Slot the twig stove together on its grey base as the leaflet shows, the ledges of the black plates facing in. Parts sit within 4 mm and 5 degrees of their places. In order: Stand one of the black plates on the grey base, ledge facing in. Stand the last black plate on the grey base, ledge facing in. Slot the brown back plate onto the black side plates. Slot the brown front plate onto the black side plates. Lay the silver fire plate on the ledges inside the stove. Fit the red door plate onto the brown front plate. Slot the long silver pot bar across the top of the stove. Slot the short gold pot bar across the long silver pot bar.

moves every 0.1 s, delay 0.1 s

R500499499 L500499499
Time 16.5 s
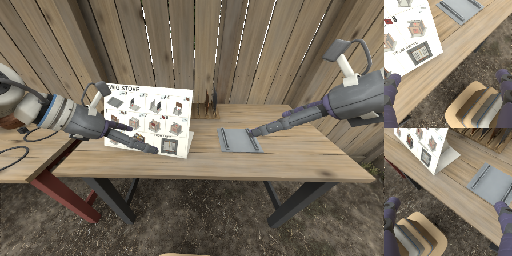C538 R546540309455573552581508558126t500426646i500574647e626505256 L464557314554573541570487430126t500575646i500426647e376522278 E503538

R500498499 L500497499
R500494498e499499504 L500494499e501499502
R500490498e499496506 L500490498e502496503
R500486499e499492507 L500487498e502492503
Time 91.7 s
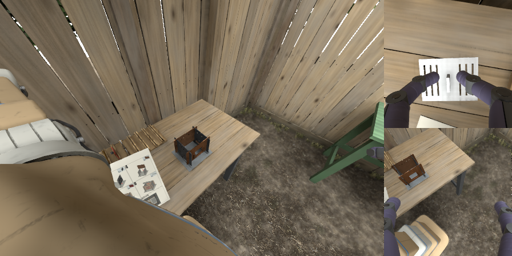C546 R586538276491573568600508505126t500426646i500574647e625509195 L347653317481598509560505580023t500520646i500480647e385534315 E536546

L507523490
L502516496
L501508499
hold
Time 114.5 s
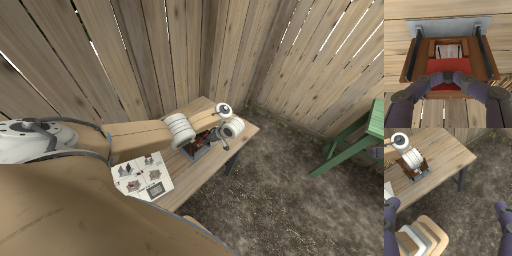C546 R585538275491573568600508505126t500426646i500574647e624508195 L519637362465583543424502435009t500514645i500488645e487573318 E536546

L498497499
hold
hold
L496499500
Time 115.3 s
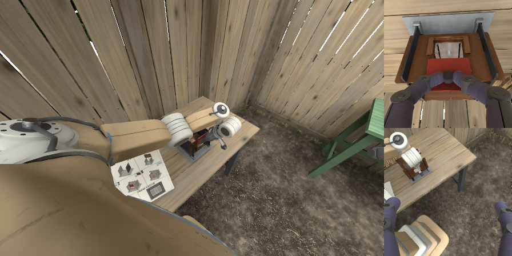C546 R585538275491573568600508505126t500426646i500574647e624508195 L517638364465583543424502435009t500514645i500488645e485574320 E536546

hold
hold
hold
hold
hold
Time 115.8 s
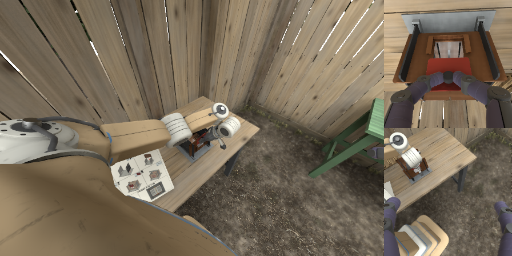C546 R585538275491573568600508505126t500426646i500574647e624508195 L516639365465583543425502434009t500514645i500488645e485574320 E536546

L496497498
L495497498
hold
hold
hold
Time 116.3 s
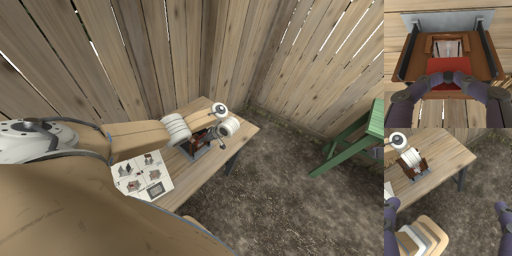C546 R585538275491573568600508505126t500426646i500574647e624508195 L516638365465583544424502435009t500514645i500488645e484575320 E536546

L498498499500500501500
L499499499501501502500
L500499499502501502500
L500501499
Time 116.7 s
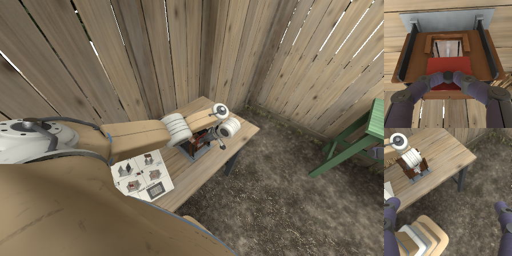C546 R585538275491573568600508505126t500426646i500574647e624508195 L516639365464582544424501435009t500514645i500488645e485574320 E536546

L499502499501500501500
L498503499t500476487i500533480
L498504499
L498504499
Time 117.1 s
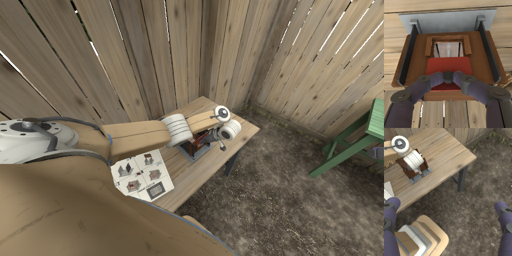C546 R585538275491573568600508505126t500426646i500574647e624508195 L516640365463581545424501435009t500513645i500488645e485574319 E536546

L498504499
L498503499499500499500
L498503499
L497504499499500499500
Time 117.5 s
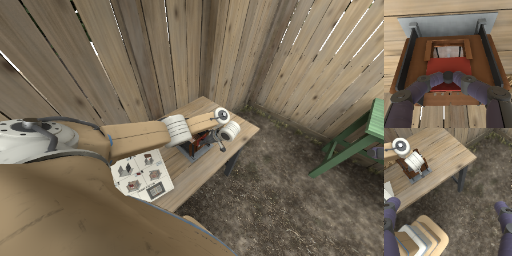C546 R585538275491573568600508505126t500426646i500574647e624508195 L516643365463582545424501435009t500513645i500488645e485575319 E536546

L497504499
L498504499499500499500
L498504499
L498504500499501499500
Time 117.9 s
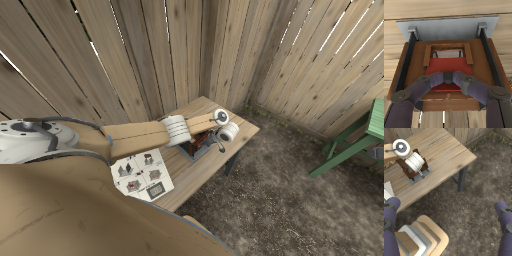C546 R585538275491573568600508505126t500426646i500574647e624508195 L516646365464582543424501435009t500513645i500488645e484575319 E536546

L497503499
L498503499500500499500
L498504499
L498504499500500499500
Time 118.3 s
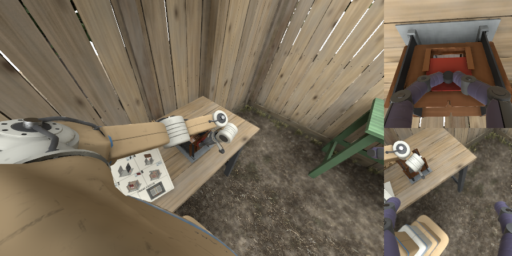C546 R585538275491573568600508505126t500426646i500574647e624508195 L516648365465583543424501435009t500513645i500488645e484576320 E536546

L498504499499500499500
L498504499
L498503499
L498504499
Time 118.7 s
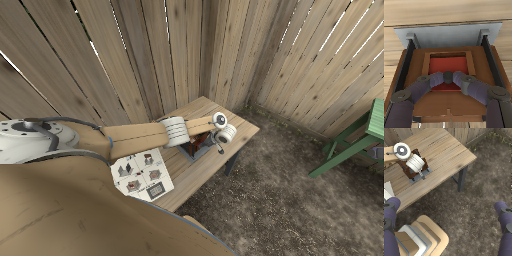C546 R585538275491573568600508505126t500426646i500574647e624508195 L516651365465584542424501435009t500513645i500488645e484576319 E536546

L498502499
L498500499
hold
hold
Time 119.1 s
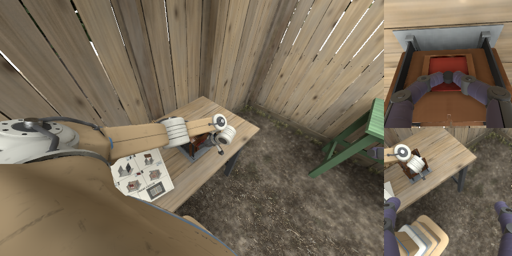C546 R585538275491573568600508505126t500426646i500574647e624508195 L516652365465584542424501435009t500513645i500488645e484576319 E536546

L498498499t500478488i500532481
L498497499t500489495i500517493
L499495498t500501500i500500501
L499494497t500502500i500498500
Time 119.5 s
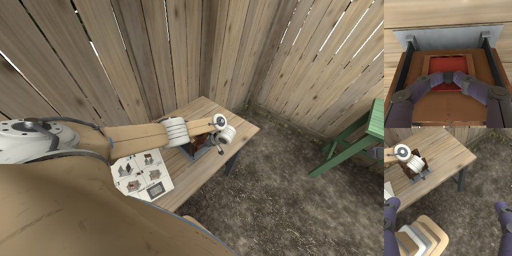C546 R585538275491573568600508505126t500426646i500574647e624508195 L516652365465584542424501435010t500514645i500488646e484576319 E536546

L500492496t500504500i500496499
L501486494
L503478493i500496500
L504466493498498500500t500502501i500496501
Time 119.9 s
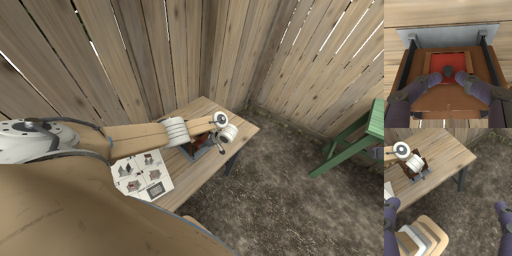C546 R585538275491573568600508505126t500426646i500574647e624508195 L517647364465584543424501435018t500518645i500484645e484576319 E536546

L503458495495497501500t500502501e518475503
L495460504490494501500i500497501e515465511
L486466515485492500500t500501500e505459520
L478479524483491497500t500501500
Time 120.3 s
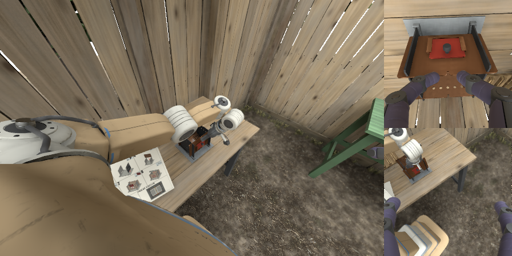C546 R585538275491573568600508505126t500426646i500574647e624508195 L517632364463587532428495431023t500520646i500480646e488568321 E536546

L474486530484491494500
L470493532486492491500
L467497532488493489500e471493521
L462500533490493486500e462501521
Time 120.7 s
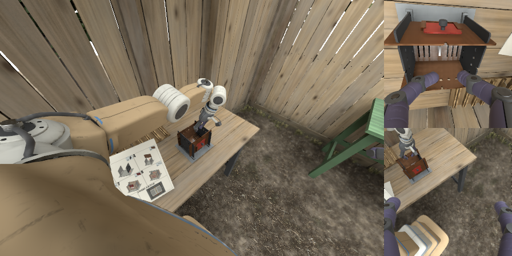C546 R585538275491573568600508505126t500426646i500574647e624508194 L507628376470595506436484425025t500521646i500480647e483556331 E536546

L457503532494494484500e458508518
L453506531499496483500e454512515
L451508528503497483500
L451510523507498486500
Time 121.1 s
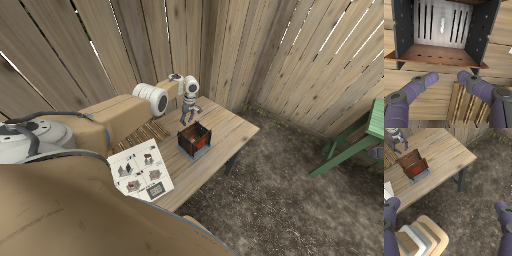C546 R585538275491573568600508505126t500426646i500574647e624508194 L490630390493600497439493421025t500521646i500480647e465557339 E536546

L449511521511499488500
L449513517514500491500
L448513514515500495500
L449511509516500499500
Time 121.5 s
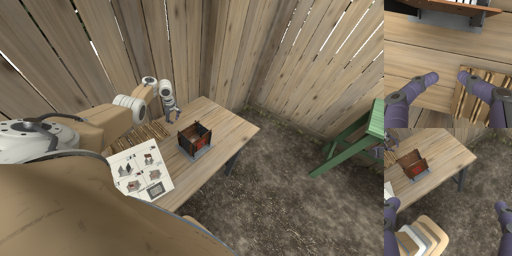C546 R585537275491573568600508505126t500426646i500574647e624508194 L472635399507599511441513421025t500521646i500480647e445567338 E536546

L448509505517501503500
L448507499516501507500
L448505493515501510500
L448502487514502513500
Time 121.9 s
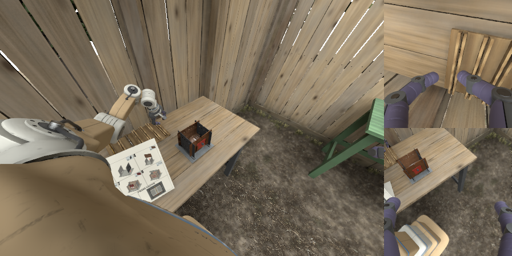C546 R585537275491573567600508505126t500426646i500574647e625508194 L446640403502593536438530427025t500521646i500480647e425580328 E536546

L450500483511502515500e458507467
L451498477508502516500
L453497474506502516500
L454499472504502516500
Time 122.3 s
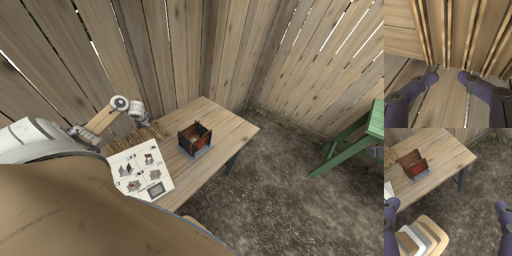C546 R585538276491573567600508505126t500426646i500574647e625509195 L425641396485585550430526434025t500521646i500480647e406583314 E536546

L454503471503502516500
L457512472501501516500
L462522474500501515500
L472531481500501512500
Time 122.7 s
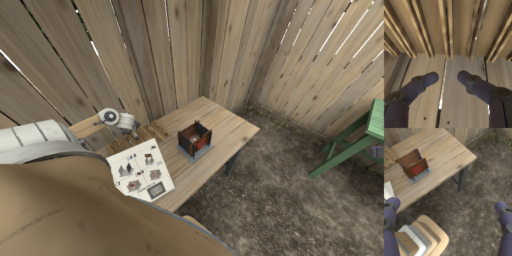C546 R585538276491573568600508505126t500426646i500574647e625509195 L405644385467578553424511436025t500521646i500480647e391576304 E536546

L481535487500500508500
L491528494
L497519497500500501500
L500509498
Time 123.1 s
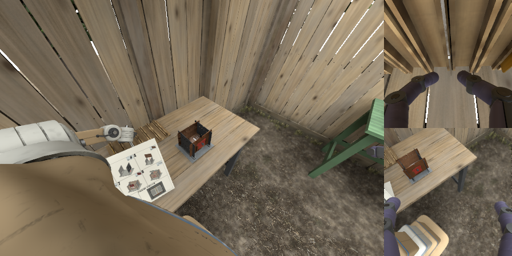C546 R586538276491573567600508505126t500426646i500574647e625509195 L398658380460574553423503437025t500521646i500480647e390574304 E536546

L501502498
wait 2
L500498499
hold
L501498499
L502498499
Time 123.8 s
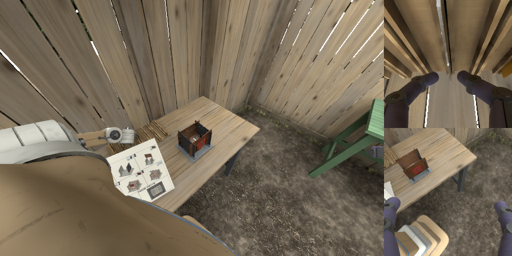C546 R585538276491573568600508505126t500426646i500574647e625509195 L398659380460574553423503437025t500521646i500480647e391576304 E536546

hold
hold
hold
L500504497t500495500i500505500
L500510496501499499500
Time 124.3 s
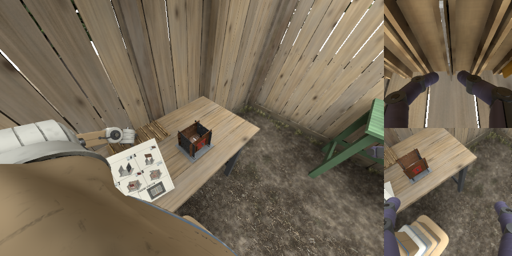C546 R585538276491573568600508505126t500426646i500574647e625509195 L399659380460574553423503437025t500521646i500480647e391576304 E536546

L500511497t500495500i500505500
L500508498t500495500i500505500
L500506498t500496500i500505500
L501503498t500495500i500505500
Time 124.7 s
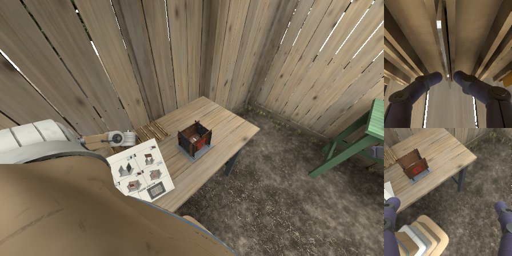C546 R585538276491573568600508505126t500426646i500574647e625509195 L398664380460574553423504436013t500515646i500485647e393578304 E536546

Lt500495500i500505500
Lt500495500i500505500
L500498499t500495500i500505500
Lt500499500i500502500
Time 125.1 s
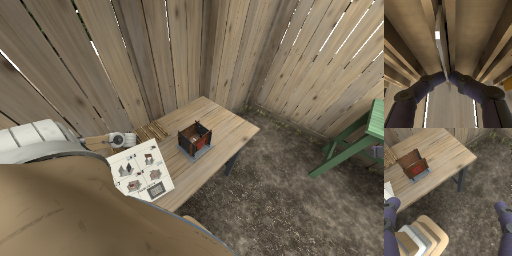C546 R585538276491573568600508505126t500426646i500574647e625509195 L399665379460574553423504436001t500509646i500491647e393579304 E536546

Lt500491495i500515492
Lt500482489i500528482
Lt500475485i500536475
Lt500477485i500534476
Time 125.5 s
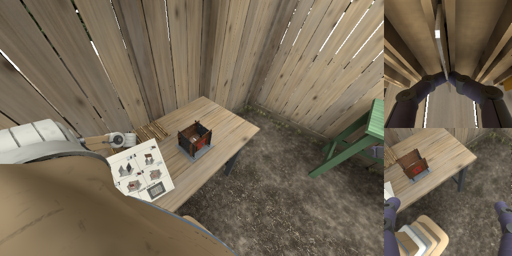C546 R585538276491573568600508505126t500426646i500574647e625509195 L399665380460574553423504436000t500507645i500493646e393579304 E536546

L500496499t500477486
L500487499
L500477499
L502464499500501500500
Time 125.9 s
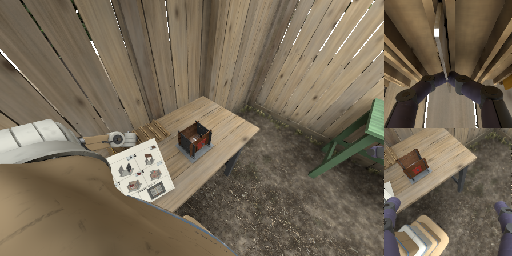C546 R585538276491573567600508505126t500426646i500574647e625509195 L399664380460574553423504436000t500506645i500493646e392578304 E536546

L504455500500502500500
L510450503500505500500e490484499
L516449507500508501500
L524457510500512501500
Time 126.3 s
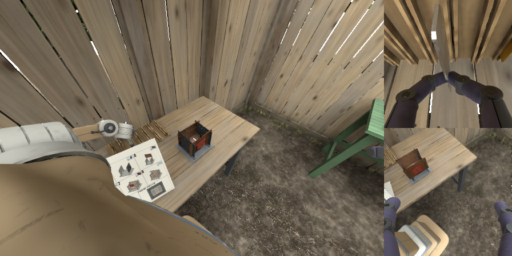C546 R586538276491573568600508505126t500426646i500574647e625509195 L401647380463575555420505440000t500506645i500493646e387571303 E536546

L532466513500516500500
L536478515500519500500
L536487514500519500500
L537491513500519500500
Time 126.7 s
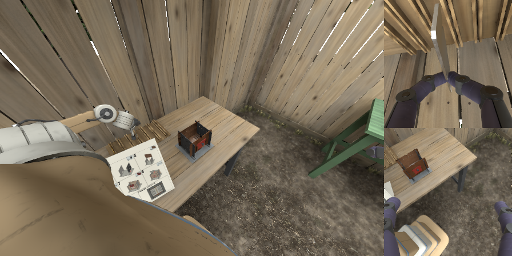C546 R586538276491573567600508505126t500426646i500574647e625509195 L414633386475575562409504459000t500506645i500493646e387568306 E536546

L537492510500519500500
L537491507501519500500
L539489504501519500500
L540486498500519500500
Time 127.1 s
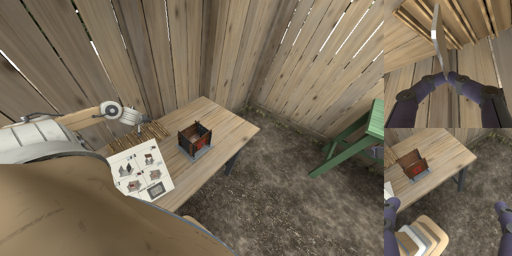C546 R585538276491573567600508505126t500426646i500574647e625509195 L430630392493574567401504486000t500506645i500493646e389566310 E536546

L541484493500519499500
L543485489500519499500
L544487487500519500500
L545490487500519500500
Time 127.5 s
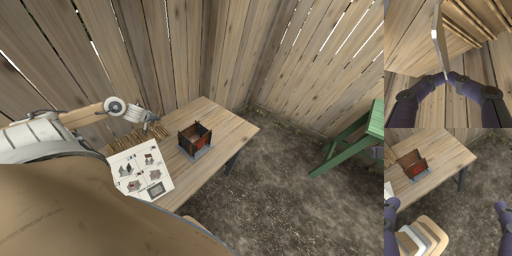C546 R585538276491573568600508505126t500426646i500574647e625509195 L448625390512574566401504513000t500506645i500493646e392566313 E536546

L546494488500519499500
L546497489500519499500
L548500489500520500500
L547502490500519500500
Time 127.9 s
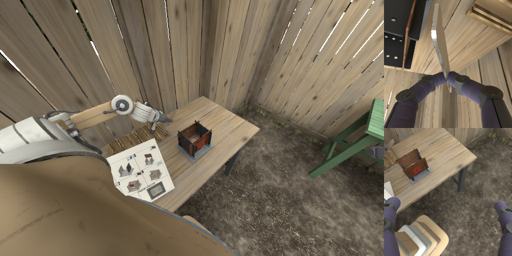C546 R585538276491573568600508505126t500426646i500574647e625509195 L469623385530574560409504540000t500506645i500493646e398571317 E536546

L548503491500519500500
L546504491500518500500
L543505492500517499500
L537505492500515499500
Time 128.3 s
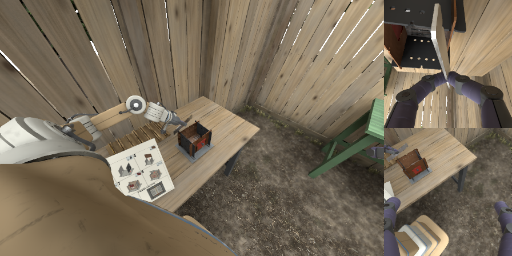C546 R585538276491573568600508505126t500426646i500574647e625509195 L489625381544575550423503564000t500506645i500493646e408578321 E536546

L529505494500512500500
L519506495500507500500
L509506497500503500500
L502504498
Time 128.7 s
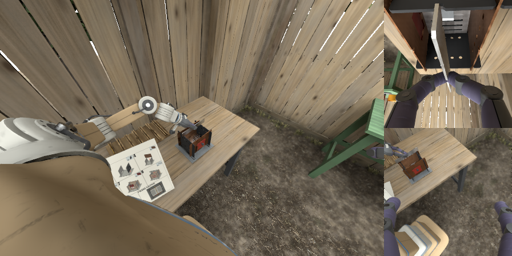C546 R585538275491573568600508505126t500426646i500574647e625509195 L502628379553575541435504576000t500506645i500493646e417581324 E536546

L500500499501500499500
hold
hold
L499499500499501500500
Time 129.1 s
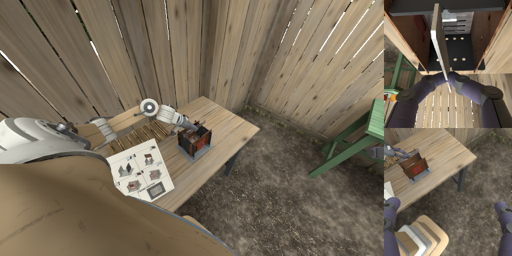C546 R585538275491573568600508505126t500426646i500574647e625509195 L503630379553574541436504577000t500506645i500493646e417582323 E536546

L498500500499501499500
L498501500499501499500
L498502499499501499500
L499503499
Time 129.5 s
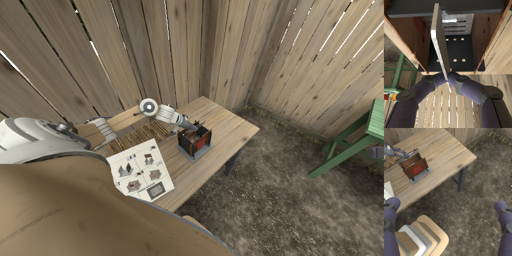C546 R585538275491573568600508505126t500426646i500574647e625509195 L503630379555574539437505578000t500506645i500493646e417582323 E536546

L499505499
L500506499
L500507498
L500507498
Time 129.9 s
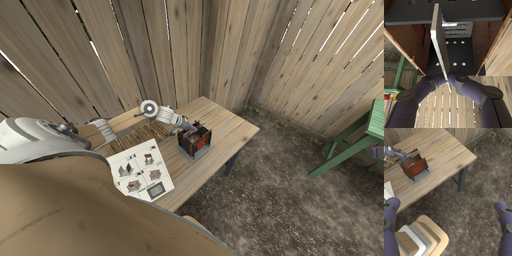C546 R585538275491573568600508505126t500426646i500574647e625509195 L503633379555574538438506578000t500506645i500493646e417583323 E536546

L500506499
L500504499
L499502499
L499500498
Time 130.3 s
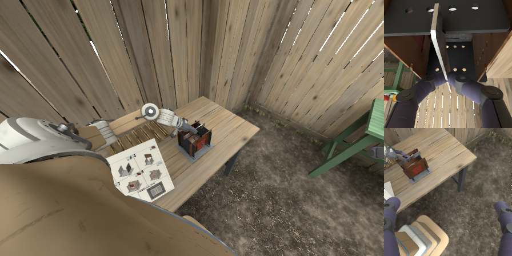C546 R585538275491573568600508505126t500426646i500574647e625509195 L503636379555574538438506578000t500506645i500493646e417584322 E536546

hold
hold
hold
L500497499t500488494i500519490
L500496499t500501500i500501500
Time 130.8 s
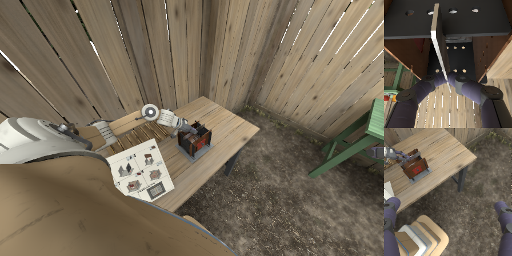C546 R585538275491573568600508505126t500426646i500574647e625509195 L503637379555574538438506578000t500506645i500493646e417584321 E536546

L500494499t500502500i500498500
L499491499t500504500i500496500
L499485499t500509500i500491500
L497478500t500509500i500491500
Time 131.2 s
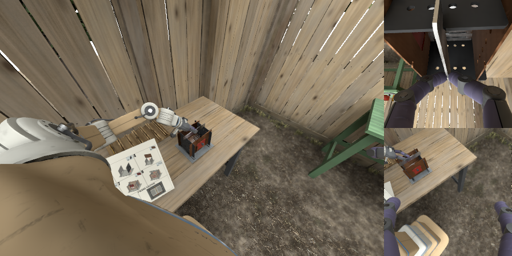C546 R585538275491573568600508505126t500426646i500574647e625509195 L503634379555574538438506578003t500510645i500490646e417583322 E536546

L486475503500496500500
L472477507500491501500t500503500
L460487510499487501500t500501501
L453498511499484501500t500501501
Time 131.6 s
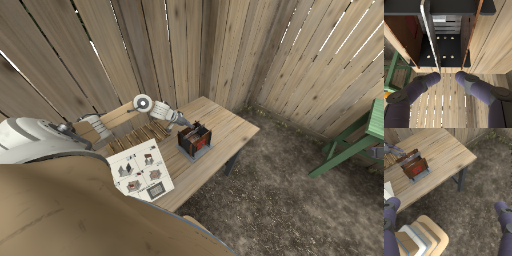C546 R585538275491573568600508505126t500426646i500574647e625509195 L494625382551574543431505572019t500518645i500482646e412579323 E536546

L450504511500483501500
L449506510500483502500
L449507506499483502500
L449506502498483502500
